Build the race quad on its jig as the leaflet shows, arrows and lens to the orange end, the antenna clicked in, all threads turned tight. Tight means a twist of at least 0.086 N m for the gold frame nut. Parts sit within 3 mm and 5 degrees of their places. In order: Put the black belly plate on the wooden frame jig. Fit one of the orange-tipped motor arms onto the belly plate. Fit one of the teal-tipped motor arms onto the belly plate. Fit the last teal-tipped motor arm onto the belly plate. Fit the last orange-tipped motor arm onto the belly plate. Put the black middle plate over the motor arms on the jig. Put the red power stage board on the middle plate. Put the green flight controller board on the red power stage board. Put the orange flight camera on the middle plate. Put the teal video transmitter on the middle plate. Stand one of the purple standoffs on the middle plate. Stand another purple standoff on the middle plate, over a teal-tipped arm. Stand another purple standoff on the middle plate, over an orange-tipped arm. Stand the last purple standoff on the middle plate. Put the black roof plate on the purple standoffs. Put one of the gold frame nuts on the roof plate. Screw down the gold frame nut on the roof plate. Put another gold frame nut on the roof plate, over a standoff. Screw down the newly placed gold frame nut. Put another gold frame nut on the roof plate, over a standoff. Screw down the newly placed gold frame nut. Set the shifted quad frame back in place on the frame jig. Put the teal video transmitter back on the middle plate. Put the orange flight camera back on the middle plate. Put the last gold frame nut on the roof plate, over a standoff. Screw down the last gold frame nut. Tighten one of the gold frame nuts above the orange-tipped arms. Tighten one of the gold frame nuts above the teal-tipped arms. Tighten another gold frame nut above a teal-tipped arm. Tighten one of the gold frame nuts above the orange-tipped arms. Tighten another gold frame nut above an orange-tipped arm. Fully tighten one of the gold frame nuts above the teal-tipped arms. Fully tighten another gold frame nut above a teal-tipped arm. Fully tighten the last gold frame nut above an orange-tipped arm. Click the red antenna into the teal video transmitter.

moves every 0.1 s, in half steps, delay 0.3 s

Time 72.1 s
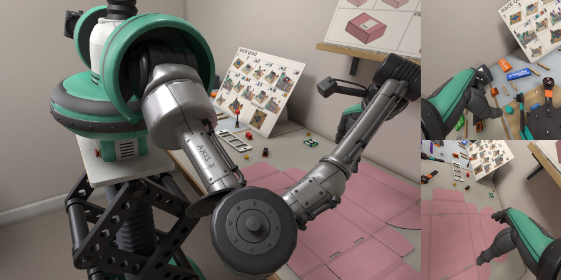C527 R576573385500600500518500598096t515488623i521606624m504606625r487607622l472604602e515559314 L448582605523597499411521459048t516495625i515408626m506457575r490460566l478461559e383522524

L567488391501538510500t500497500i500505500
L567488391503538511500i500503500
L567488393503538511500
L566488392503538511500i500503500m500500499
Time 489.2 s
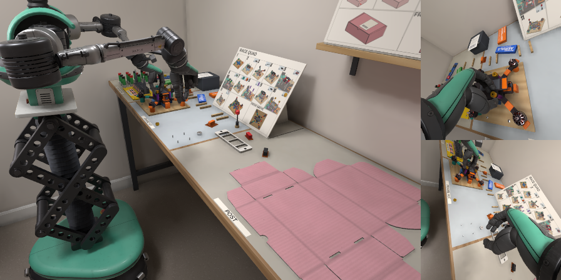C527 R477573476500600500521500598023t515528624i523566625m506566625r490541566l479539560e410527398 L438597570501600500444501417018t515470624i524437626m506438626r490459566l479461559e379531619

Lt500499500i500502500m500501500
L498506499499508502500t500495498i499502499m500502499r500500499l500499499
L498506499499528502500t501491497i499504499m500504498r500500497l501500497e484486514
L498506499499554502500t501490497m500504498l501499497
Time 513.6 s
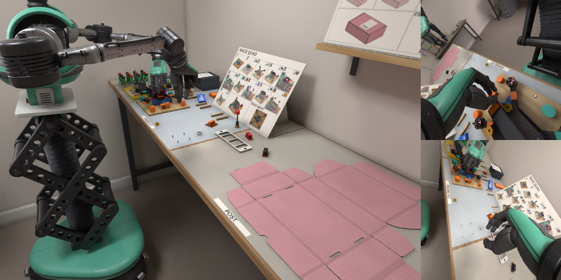C527 R477573476500600500521500598023t515528624i523566625m506566625r490541566l479539560e410526398 L438598570501600500503500600004t515463624i524443625m507444625r490460566l479461559e364542628

L499500502502536501500
hold
hold
hold
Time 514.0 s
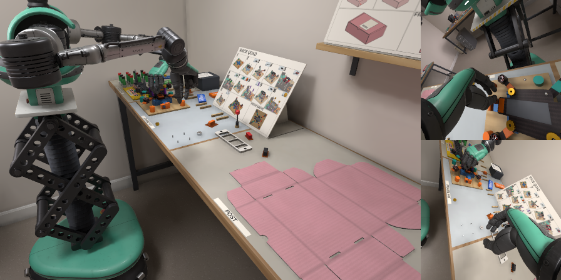C527 R477573476500600500521500598023t515528624i523566625m506566625r490541566l479539559e410526398 L438598570500600499556501583005t515463624i524443625m507444625r490460566l479461559e378542618

Lt500502500i500498500m500497500
Lt500508500i500492500m500492500
Lt500508500i500492500m500492500e502492501
L500498500
hold
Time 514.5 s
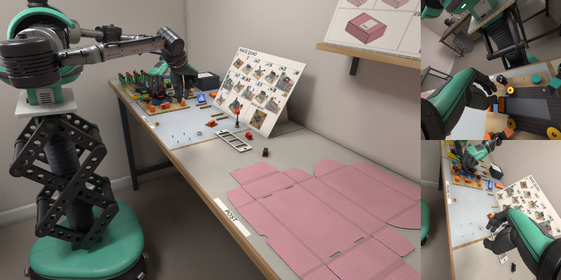C527 R477573476500600500521500598023t515528624i523566625m506566625r490541566l479539559e410526398 L438598570500600500558500581006t515463624i524443625m507443625r490460566l479461559e380542617

hold
L498500499500498500500t500501500
L498500499500482500500
L500498500500458500500
L499498502500430500500
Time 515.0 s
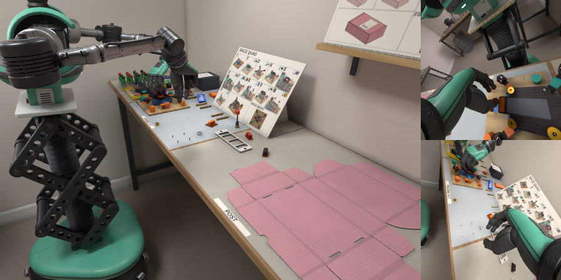C527 R477573476500600500521500598023t515528624i523566625m506566625r490541566l479539560e410526398 L438598570500600500558500581021t515471624i524435625m507435625r490460566l479461559e380541617

L497498501500410500500e428498550
L497498501500398500500
L497498501500396500500
L497500501498398499500e429482537
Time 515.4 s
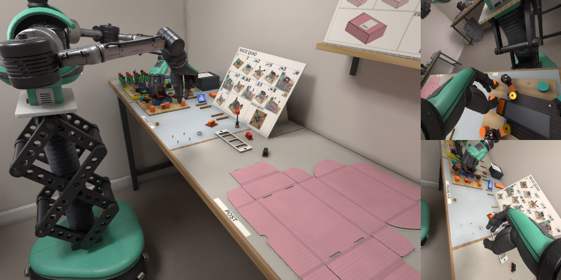C527 R477573476500600500521500598023t515528624i523566625m506566625r490541566l479539560e410526398 L438598570500600500532500595021t514471624i524435625m507435625r490460566l479461559e374542622

L500500500498402499500
L500500500498408499500
L498500499499412497500
L498500499500414500500e485504503
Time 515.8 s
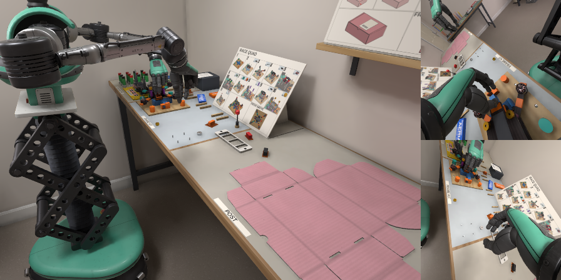C527 R476573476500600500521500598023t515528624i523566625m506566625r490541566l479539560e410526398 L438597570499600501459499591021t515471624i524435625m507435625r490460566l479461559e358540631

L499500497500412500500
L501498498500410500500
L503498499501404498500
L502500501500398500500
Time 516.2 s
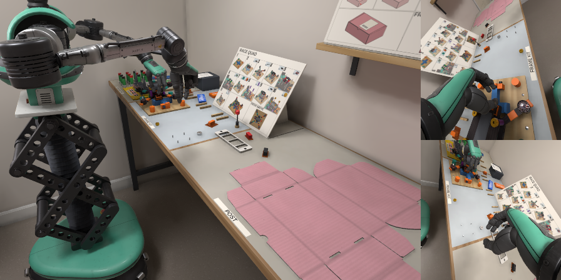C527 R477573476500600500521500598023t515528624i523566625m506566625r490541566l479539560e410526398 L438597570499600500412500548022t515471624i524435625m507435625r490460566l479461559e351537634

L502500501500394500500e575528461
L500500500502396501500
L500500500502414501500
L500500500502436501500
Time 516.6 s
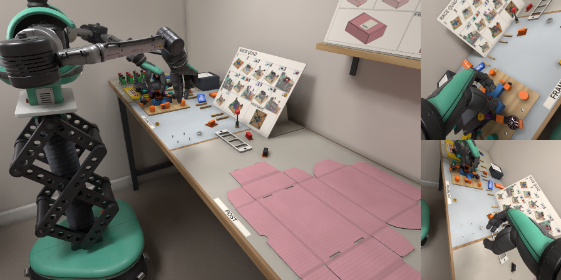C527 R477573476500600500521500598023t515528624i523566625m506566625r490541566l479539560e410526398 L438597570500600499402500480022t515471624i524435625m507435625r490460566l479461559e358543630

L500500500504464502500
hold
hold
L497500501499500502500
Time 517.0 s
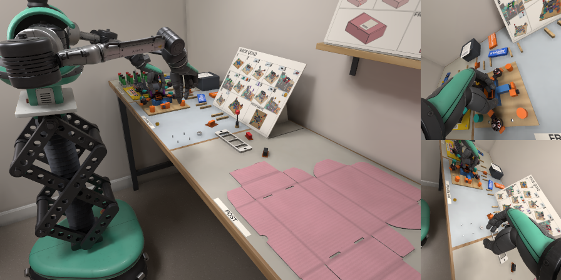C527 R477573476500600500521500598023t515528624i523566625m506566625r490541566l479539560e410526398 L438597570501600499433500426022t515471624i524435625m507435625r490460566l479461559e372549621

Le501492503
hold
hold
L500500500t500498500i500502500m500502500
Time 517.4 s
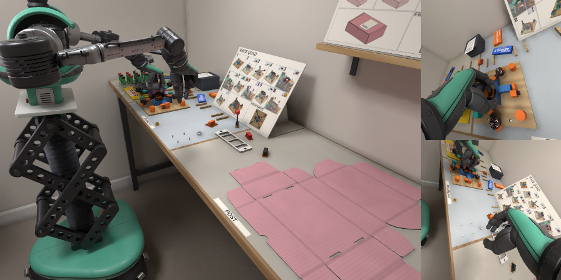C527 R477573476500600500521500598023t515528624i523566625m506566625r490541566l479539560e410526398 L438597570500600500437500422022t515471624i524435625m507435625r490460566l479461559e373549620

L502502501t500496500i500505500m500505500
Lt500496500
Lt500496500i500505500m500505500
Lt500496500i500505500m500504500
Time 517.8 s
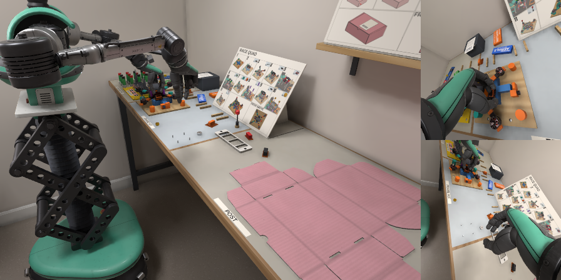C527 R477573476500600500521500598023t515528624i523566625m506566625r490541566l479539560e410526398 L438597570500600500437500422020t515471624i524436625m507436625r490460566l479461559e373548620

L498500499500504500500t500496500
L498498499500522500500t500498499i499501499
L500498500500544500500t500494498i499503499m499504498r500500499l500500499
L500500500500570500500t499500500i500501500m500501500r500500501l500500501
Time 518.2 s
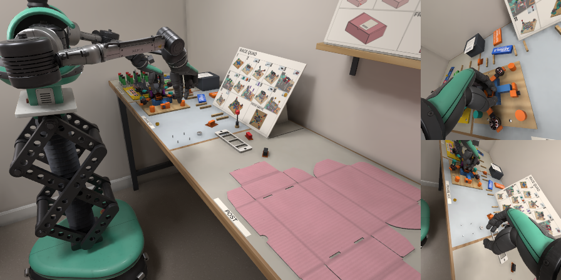C527 R477573476500600500521500598023t515528624i523566625m506566625r490541566l479539559e410526398 L438598570500600500437500423008t515465624i524443626m507442625r490460566l479461559e373548620

L499500502500590500500t500497500i500502500m500502500r500500499l500500499e429470549
L499498502498600499500t501494498i499503499m500503499r500500497l500500498
L498498499498604499500t500501501i500498501m500499501r500500501l501500500
L498500499498600499500m500498501r500500502l500500501e446472526
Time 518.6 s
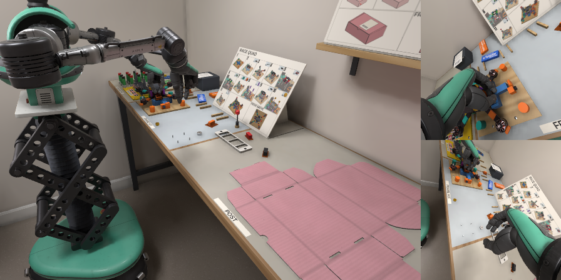C527 R477573476500600500521500598023t515528624i523566625m506566625r490541566l479539560e410526398 L438598570499600500412499453003t515462623i523445625m506445625r490460566l479461560e367546625

L500500500498596499500m500497501e471462516
L502498501498590499500
L504496502498586499500
L502496501498584499500
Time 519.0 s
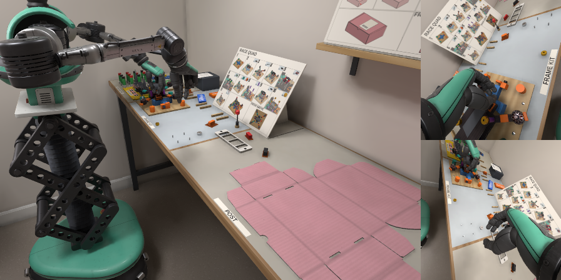C527 R476573476500600500521500598023t515528624i523566625m506566625r490541566l479539559e410526398 L438598570499600501403499525004t515462624i523444626m506444625r490460566l479461559e354540633

L500498500498586499500
L500498500498590499500
L501498498498596499500e557516474
L501500498500602500500
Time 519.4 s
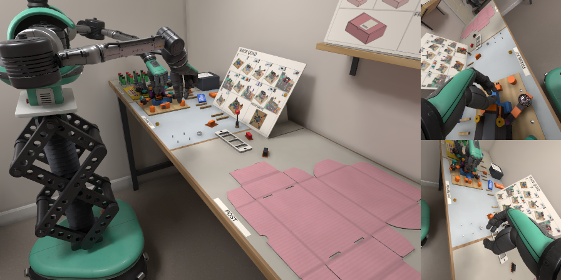C527 R477573476500600500521500598023t515528624i523566625m506566625r490541566l479539560e410527398 L438598570500600501436499577005t515463625i523443626m506443625r490460566l478461559e354536633

L501500498500604500500
L500500500500604500500e580504447
L500500500500604500500
L500500500500600500500e575482440
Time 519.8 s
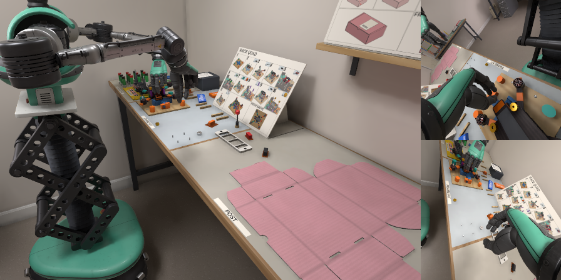C527 R477573476500600500521500598023t515528624i523566625m506566625r490541566l479539559e410526398 L438598570500600500503500600005t515463625i523443626m506443625r490460566l478461559e365540628

L500500500503582499500
L502498501503560499500
L499500502502532501500
L499500502
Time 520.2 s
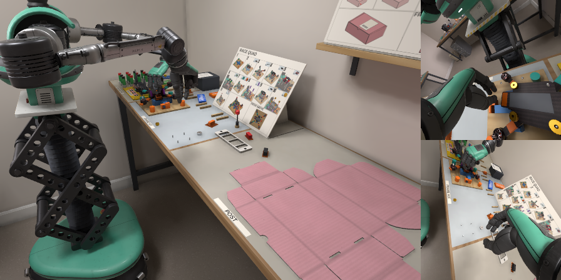C527 R477573476500600500521500598023t515528624i523566625m506566625r490541566l479539560e410526398 L438598570500600499569501572005t515463625i523443626m506443625r490460566l478461559e381539616

hold
hold
Ri501501500
Rt500495502i500506502m500497498
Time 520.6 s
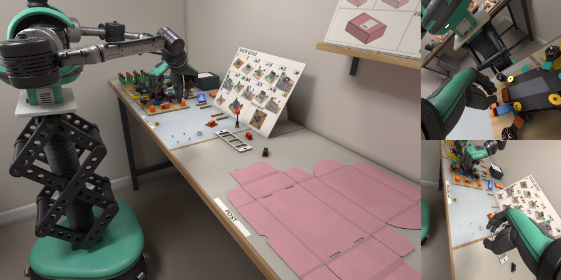C527 R477573476500600500521500598023t515528624i523566625m506566625r490541566l479539560e410526398 L438598570500600499582501557005t515463625i523443626m506443625r490460566l478461559e386538611

Rt500484503i498519503m499484486
Rt500471501i496531501m500477467
Rt500468498i495531497m500484462
Rt500476496i493519495m501495471
Ri495508497m501499485
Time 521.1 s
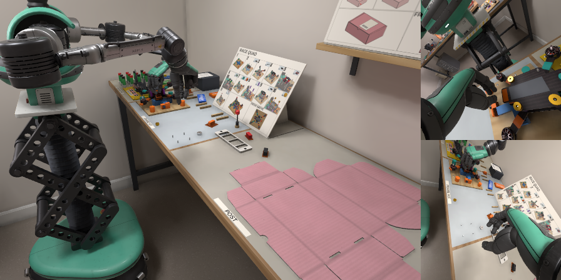C527 R477573476500600500521500598035t515517627i522580628m505554616r490541566l479539560e410526398 L438598570500600500582500557005t515463625i523443626m506443625r490460566l478461559e386538611

Rm501498493
Rm500500495
Rm500501496
Rt500503501i500497501 L500498500t500502500i500498500m500498500
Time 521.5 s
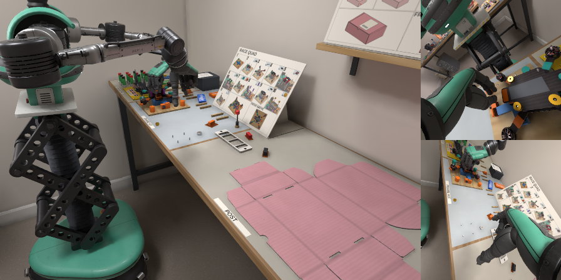C527 R477573476500600500521500598069t515488623i515602625m506543579r490541566l479539560e410526398 L438598570500600500582500557005t515463625i523443626m506443625r490460566l478461559e386538611

Rt500508501i500491501 L500490500t500508500i500493500m500492500
Rt500511501i500488501 L500476500t500513500i500487500m500487500
Rt500512501i500489500 L498456499t500516500i500484500m500484500
Rt500512500i500490500 L497438501500498500500t500517500i500483500m500483500e498470508
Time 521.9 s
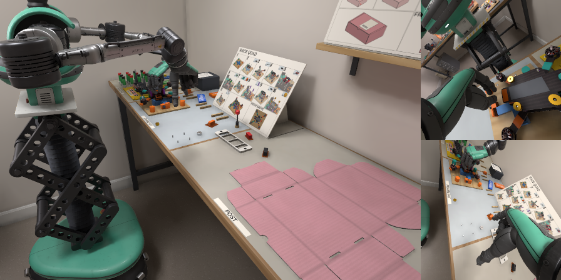C527 R477573476500600500521500598068t515489623i515602625m506544574r490541566l479539560e410526398 L438597570500600500582500557007t515464625i523442626m506442625r490460566l478461559e386538611

Rt500512500i500490500 L496438507500478500500t500518500i500483500m500483500e483470523
Rt500511500i500490500 L496450512498456499500t500518500i500483500m500483500e467480537
Rt500511500i500490500 L496470516496438498500t500518500i500483500m500483500e452494547
R498498504t500509500i500495500 L496482520496430498500t500513500i500487500m500487500e442500551
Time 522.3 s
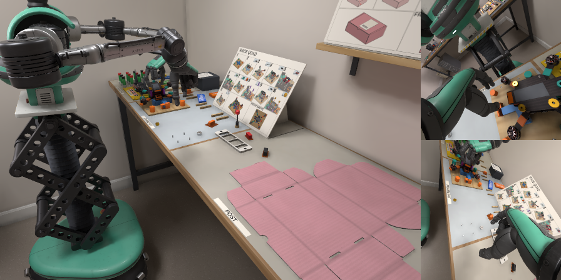C527 R477573476500600500521500598045t515505625i515586626m506544574r490541566l479539559e410526398 L438587570500600500581500559047t515483625i523422626m506422626r490460566l478461559e386534612

R496500512500498500500t500499500 L493492521496428500500i500493499e435502550
R492502523500494500500t500503500i500492499m500500499r500500498l500500499 L494496520496426498500e430500547
R485506542500488500500i500498500m500500501r500499500l501500500 L493498517496426498500e427500543
R477506565500482500500t500504499i500496499m499500500r500500499 L495498518496428498500e426498538
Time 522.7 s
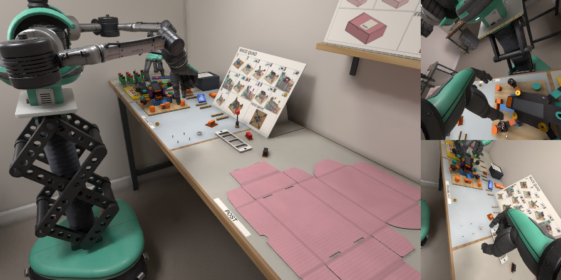C527 R476573476500600500521500598027t515517625i515576626m506544574r490541566l479539560e410527398 L438581574502600499545501589088t515504625i524402626m506402626r490460566l478461559e376532622

R470510591500476500500t500501500i500503500m500500501r500500501l500500501 L494500520499428497500e426494533
R465510608500470500500i500502500 L494498520499426497500e427490527
R461512617500468500500 L495498518497426496500e430490522
R459512621501468498500 L495498518497428496500e434486517
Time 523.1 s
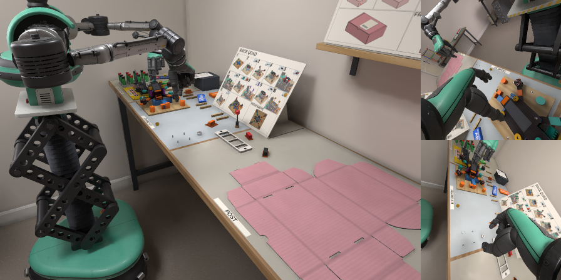C527 R473574487500600500510500599023t515519624i515572625m506543574r490540566l479539559e415527400 L437581577504600498493502600090t515505625i524401625m506401626r490460566l478461559e361532631

R458514623500468500500 L493500517499428497500
R460512623500468500500 L495498518501426498500
R460512623501466498500e573510597 L495498518501426498500
R459514621501466498500e565506604 L495498518502426496500
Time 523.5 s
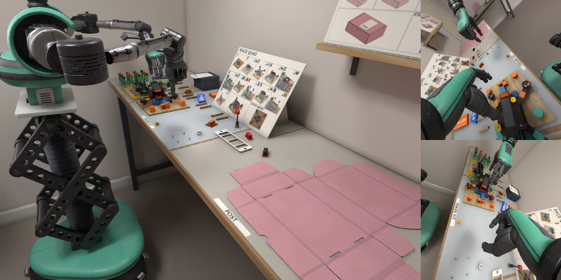C527 R464577512500600500486500599025t515519625i515574625m506543575r490540566l479539560e432529411 L435581582507600500442503582090t515505625i524401625m506401626r490460566l478461559e346529636

R459518616502470501500e554508608 L495498518502426496500
R461528608502474501500 L495500518501426498500
R468540591501482498500 L498496517502426496500
R472554571501488498500 L499496515504430497500
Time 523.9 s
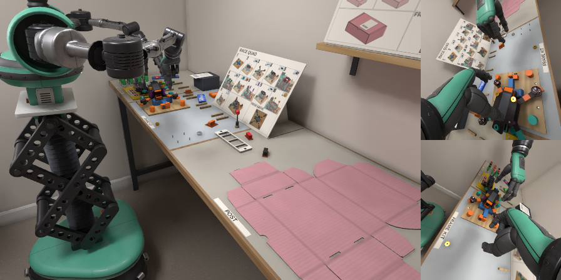C527 R455581538500600499462501593025t515519625i515574625m506543575r490540566l479539560e448531433 L434580585507600505408504540090t515505625i524401625m506401626r490460566l478461559e338526637

R478562550 L500498513503440499500
R485562537 L499498511503450499500
R491548522 L499498506503464499500
R493530512e500508513 L498498504502478501500e521492495
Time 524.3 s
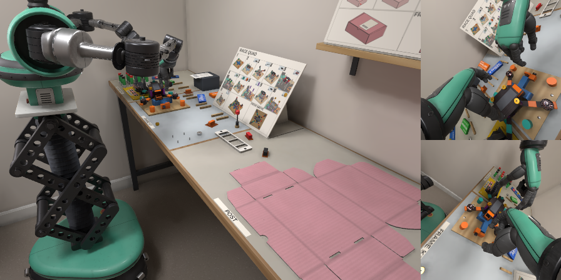C527 R448590557500600499451501587025t515519625i515574625m506543575r490540566l479539560e454536453 L434580589505599510401506490090t515505625i524401625m506401626r490460566l478461559e340527637

R497512505e500500504 L499500502
Re500498500
hold
L500500500500500500500
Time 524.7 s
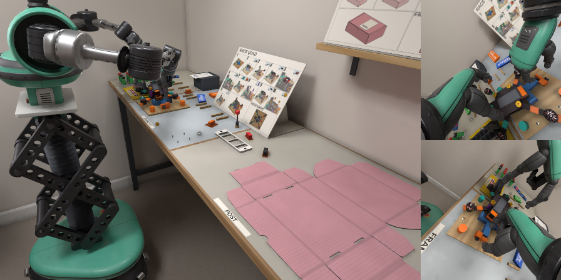C527 R446599561500600500451500587025t515519625i515574625m506543575r490540566l479539560e455540459 L433580591503599512406507467090t515505625i524401625m506401626r490460566l478461559e346527636

R500500500
R498508499500498500500
R494516499
R492526498501498503500
R492532498
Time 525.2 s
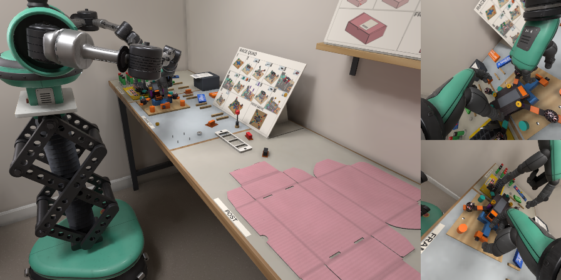C527 R446599561500600500451500587025t515519625i515574625m506543575r490540566l479539560e455540459 L433580591503599512406506467090t515505625i524401625m506401626r490460566l478461559e346526636

R494530499
R496526498
R500524500
R500524500
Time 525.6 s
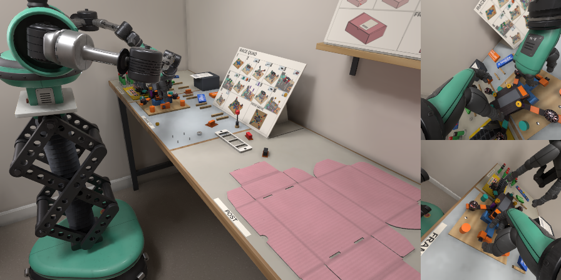C527 R445604561499600500450499586025t515519625i515574625m506543575r490540566l479539560e454543459 L433580591503599512406506467090t515505625i524401625m506401626r490460566l478461559e346526636

R500520500
R500516500
hold
hold
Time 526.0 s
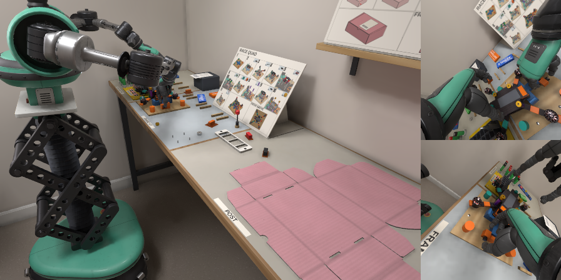C527 R444610561499600500450499586025t515519625i515574625m506543575r490540566l479539560e454545460 L433580591503599512406506467090t515505625i524401625m506401626r490460566l478461559e346526636

hold
Rt500506500i500495500
hold
Rt500506500i500495500
Rt500505500i500495500
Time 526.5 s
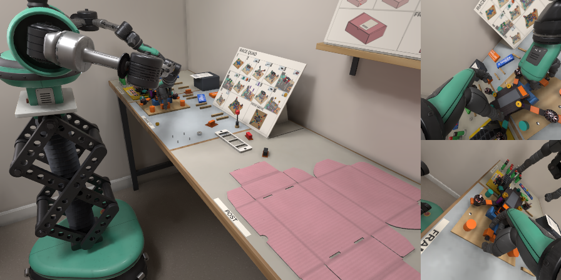C527 R444612561499600500450499586025t515519625i515574625m506543575r490540566l479539560e453546460 L433580591503599512406506467090t515505625i524401625m506401626r490460566l478461559e346526636

Rt500505500i500495500
Rt500505500i500495500
Rt500503499i500497499m500500499r500500499l500500499
Rt501507498i501493498m500500497r500500497l500500497
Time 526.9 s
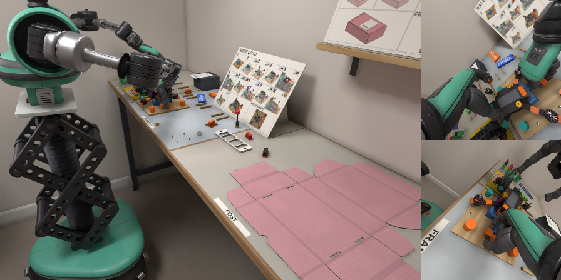C527 R444612561499600500450499586015t515526625i515568625m506543575r490540566l479539560e453546460 L433580591503599512406506467090t515505625i524401625m506401626r490460566l478461559e346526636

Rl501500497
Rt501509498i501492498m500500497r500500497
Rt500508498m500500497r500500497l501501498
Rm500500497r500500497l500500498
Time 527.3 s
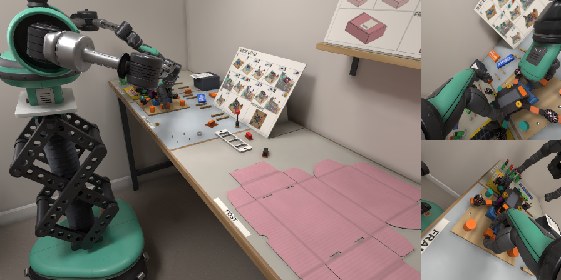C527 R444612561499600500450499586012t515527625i515566625m506544573r490540564l479539558e453546460 L433580591503599512406506467090t515505625i524401625m506401626r490460566l478461559e346526636

Rm500500497r500500497l500500498
R498494499m500500497r500500497l500500498
R498484499
R498470499m500500497r500501498l500501498e505480496
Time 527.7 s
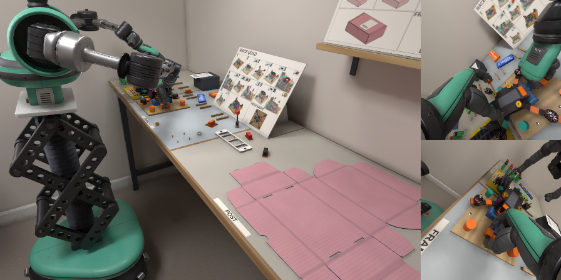C527 R444612561499600500450499586012t515528624i515566625m507544569r490540561l479540555e453546460 L433580591503599512406506467090t515505625i524401625m506401626r490460566l478461559e346526636

R497456496
R504448484
R513448466m500501499r499501499
R525450443 L498502499
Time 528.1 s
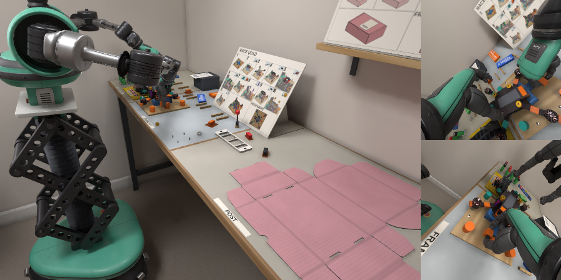C527 R444608561499600500450499586012t515528624i515566625m507544565r491541558l479540553e454544459 L433580591503599512406506467090t515505625i524401625m506401626r490460566l478461559e346526636

R536450419500504500500 L498512499
R542454400500514500500e474474403 L499526497
R542462386499526502500e461470389 L499542497
R539468383499532502500e447472386 L498548499498502499500
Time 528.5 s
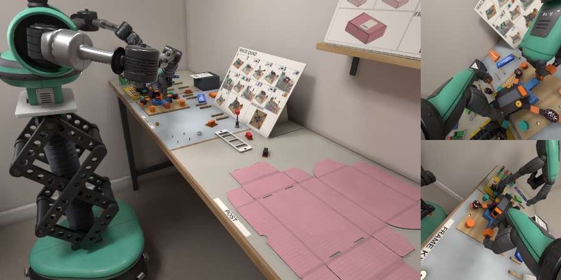C527 R448597552499600500450499587013t515528624i515566625m507545564r490542557l479541552e454540452 L433580591503599512406506467090t515505625i524401625m506401626r490460566l478461559e346526636

R537472384498532499500 L500546500
R534474393498530499500 L499536502
R529482411497526501500 L499532502
R523486435499520502500 L500526504
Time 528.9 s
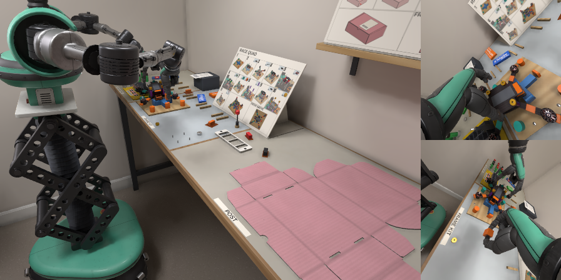C527 R457589528499600501467499595013t515528624i515566625m507545564r490542557l479541552e445534429 L433589591503599511406506468090t515505625i524401625m506401626r490460566l478461559e347530636

R514490460500512500500 L503524504
R507496479498506499500 L501522503
R502498492 L501518503
L501512503
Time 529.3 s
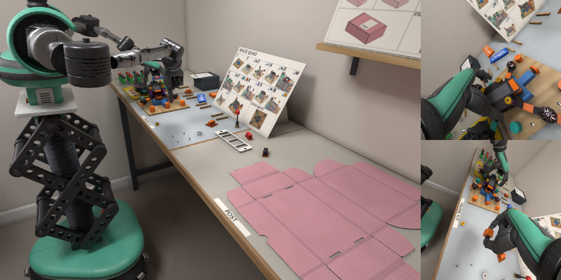C527 R462585511500600501484499599013t515528624i515566625m507545564r490542557l479541552e433531413 L433596591503599511406506468090t515505625i524401625m506401626r490460566l478461559e347532635

hold
hold
hold
hold
